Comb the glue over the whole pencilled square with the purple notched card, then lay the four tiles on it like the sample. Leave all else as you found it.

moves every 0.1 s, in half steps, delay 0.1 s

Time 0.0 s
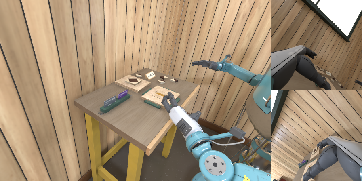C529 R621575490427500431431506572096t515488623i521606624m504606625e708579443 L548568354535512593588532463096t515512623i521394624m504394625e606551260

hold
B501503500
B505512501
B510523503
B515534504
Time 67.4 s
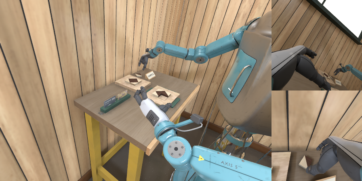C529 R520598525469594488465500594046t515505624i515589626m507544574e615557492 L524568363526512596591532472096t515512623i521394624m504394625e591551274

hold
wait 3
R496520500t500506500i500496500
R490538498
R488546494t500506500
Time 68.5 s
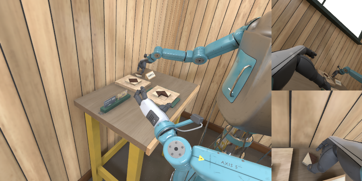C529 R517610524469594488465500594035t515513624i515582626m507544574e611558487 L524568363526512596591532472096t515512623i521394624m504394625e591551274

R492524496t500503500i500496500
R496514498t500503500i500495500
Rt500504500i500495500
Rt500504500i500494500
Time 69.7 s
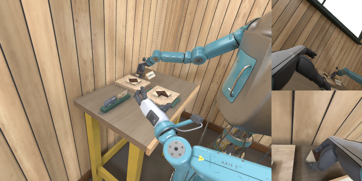C529 R515613523469594488464500593024t515519624i515573625m507544570e609557485 L524568363526512596591532472096t515512623i521394624m504394625e591551274

R506448488500492500500m500500497
R515428470500486500500
R522424449500484500500m500500497e545512529
R530430435500482500500
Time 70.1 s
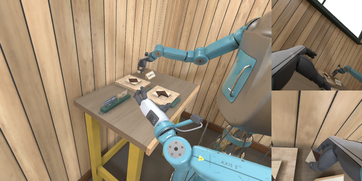C529 R518600517470594486457500590024t515519624i515573625m507544567e616559490 L524568363526512596591532472096t515512623i521394624m504394625e591551274

R536444423500482498500m500500497
R539452417500482498500
R539462413498484500500m500501498
R541472409498484500500
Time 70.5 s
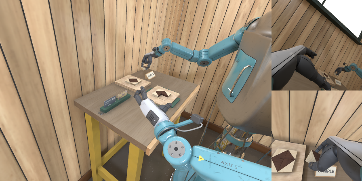C529 R526589500472594482446500584025t515519624i515573625m507544564e624563492 L524568363526512596591532472096t515512623i521394624m504394625e591551274

R541480407498484498500
R541484407500486498500
R541490405500486500500
R543496405498486500500e520518487
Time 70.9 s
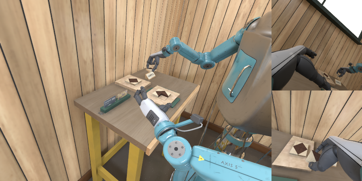C529 R535585480474594480437499578025t515519624i515573625m507545564e629567490 L524568363526512596591532472096t515512623i521394624m504394625e591551274

R543502405498486500500
R543508407500486498500
R541514405500484498500
R541520407500484500500
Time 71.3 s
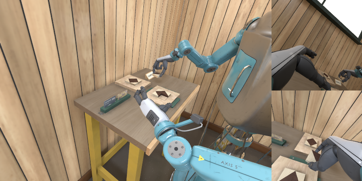C529 R544587460476594477430500571025t515519624i515573625m507545564e633572485 L524568363526512596591532472096t515512623i521394624m504394625e591551274

R541530411498484500500
R539538415498484500500
R536546421500484500500e525516477
R530556431500484498500
